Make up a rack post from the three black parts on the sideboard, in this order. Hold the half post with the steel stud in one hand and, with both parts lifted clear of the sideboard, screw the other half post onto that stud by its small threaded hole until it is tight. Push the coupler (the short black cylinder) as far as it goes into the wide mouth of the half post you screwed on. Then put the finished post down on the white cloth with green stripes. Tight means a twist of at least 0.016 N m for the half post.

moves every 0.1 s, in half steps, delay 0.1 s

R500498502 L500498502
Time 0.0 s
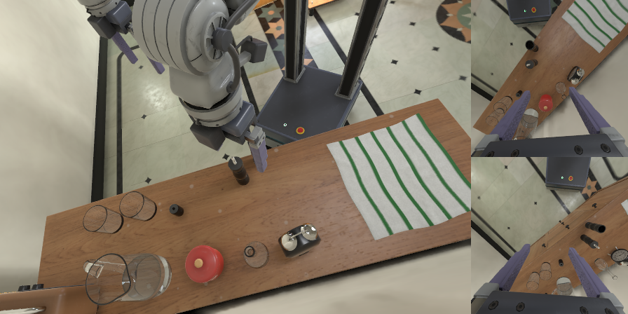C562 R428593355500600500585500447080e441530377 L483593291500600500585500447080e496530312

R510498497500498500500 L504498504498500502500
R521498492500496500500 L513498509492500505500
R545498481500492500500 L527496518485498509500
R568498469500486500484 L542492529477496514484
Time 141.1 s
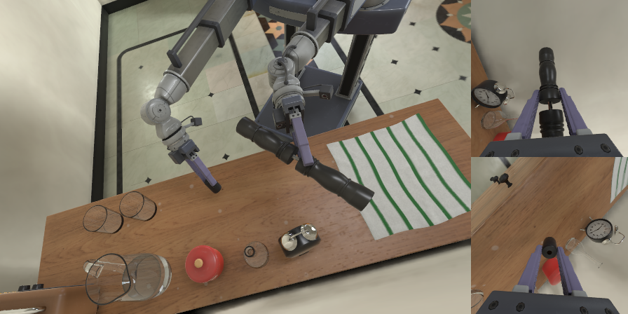C562 R452657304540574447568437463030e438610358 L513611289512500401498400500040e521610371

R566410545474502448500
R556402548474502448500
R548394549472502448500
R536390551472502450500
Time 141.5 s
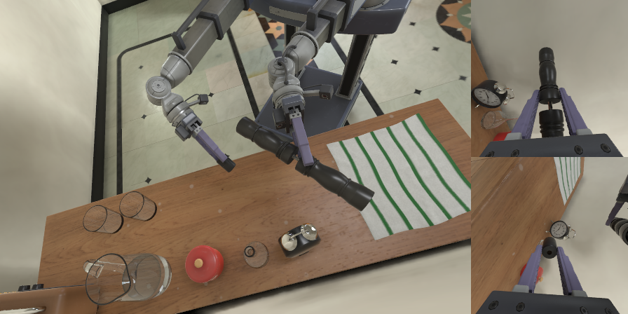C562 R464640313560546435541412475030e439610374 L513611289512500401498400500040e521610371

R528390554472502454500
R518394553473502456500
R513406545475502464500
R510428531482502471500
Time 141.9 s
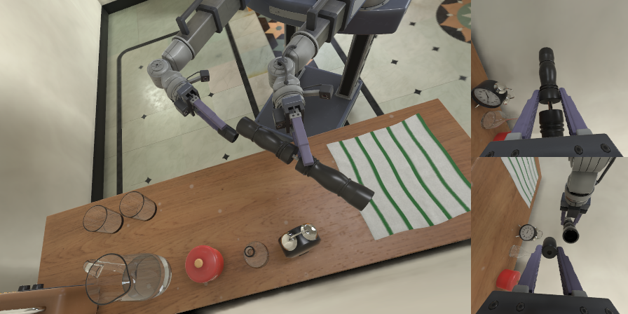C562 R469619324569513428511401492030e440610388 L513611289512500401498400500040e521610371

R513452515487500481500
R512474503
R510490497
hold
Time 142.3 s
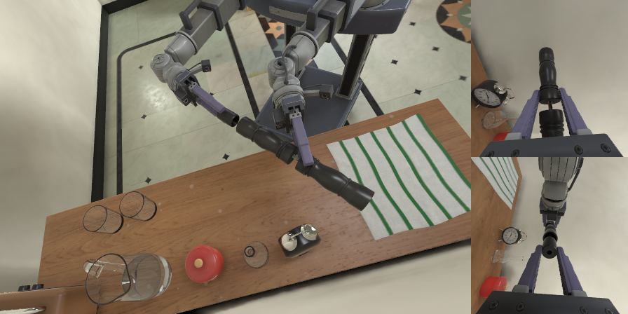C562 R471611327569500428500400500030e442610393 L513611289512500401498400500040e521610371

hold
R500498500
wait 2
R506498498
R510498495
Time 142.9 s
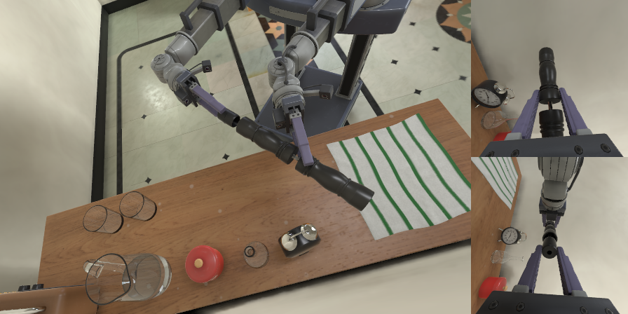C562 R472611326569500428500400500030e442610392 L513611289512500401498400500040e521610371

R513498491
R515498491
R515498491
R513498491
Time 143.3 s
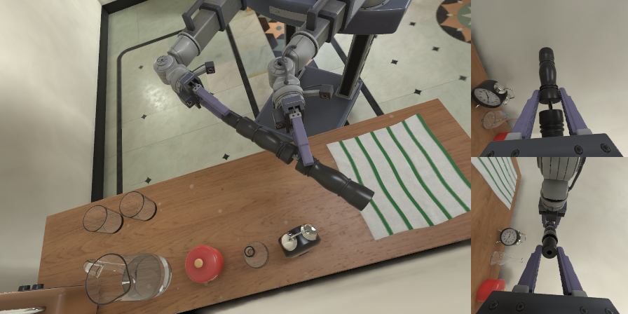C562 R474611324569500428500400500030e444610391 L513611289512500401498400500040e521610371

R509498491
R508498493
R506498498
hold
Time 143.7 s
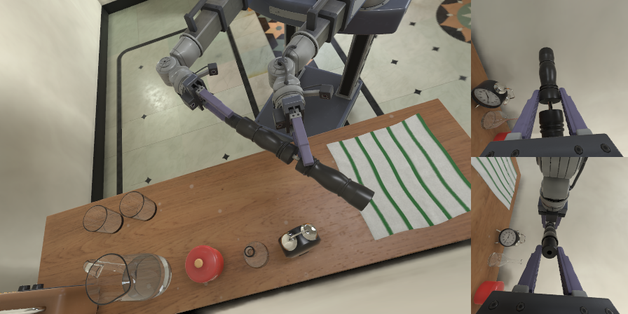C562 R476611323569500428500400500030e446610389 L513611289512500401498400500040e521610371

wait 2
R506498496
R511498491
R519498487
R525498482 L496498504500500500500
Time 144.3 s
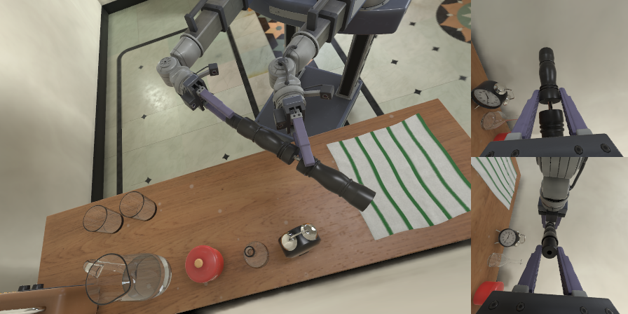C562 R477611322569500428500400500030e446610389 L513611289512500401498400500040e521610371

R529498480
R530498478
R529498480
R527498482
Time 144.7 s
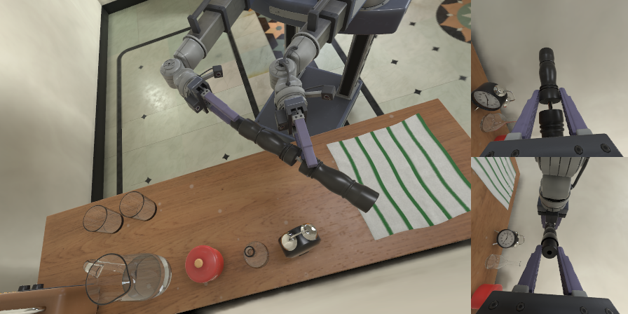C562 R480611319569500427500400500030e449610387 L515611288514500401498400499040e521610370

R523498486
hold
hold
R510498495
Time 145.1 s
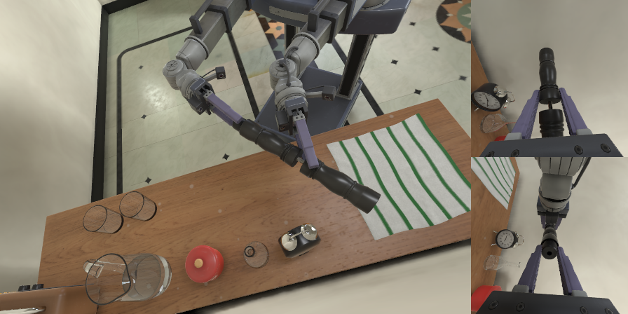C562 R481611318569500427500400500030e450610386 L515611288514501401498400499040e521610370

R502498502
R497498508
R495498510500498500510
R496498506
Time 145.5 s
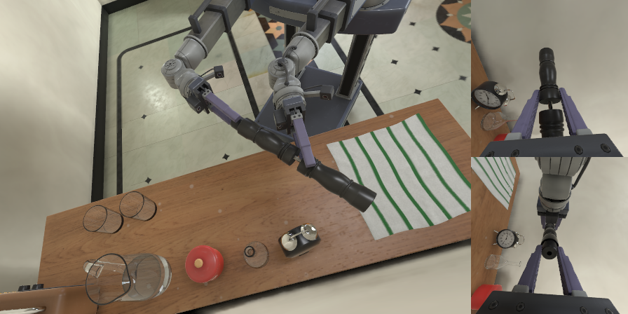C562 R480611319569500427500400500030e449610387 L513611289513501401498400499040e521610370

hold
hold
R498498502
R493498509500494500500
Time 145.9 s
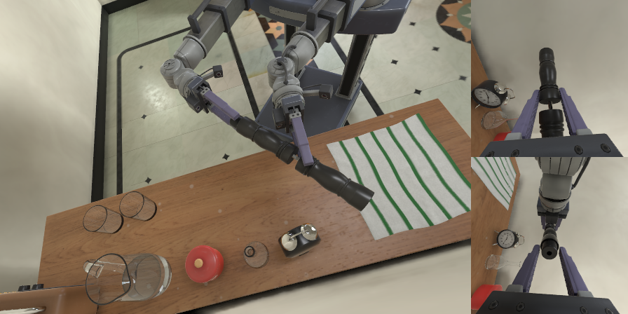C562 R479611320569500428500400500040e449610387 L513611289512500401498400500040e521610371

R485498515500488500500
R479498518500486500500
R479498518500486500500
R487498513500490500500
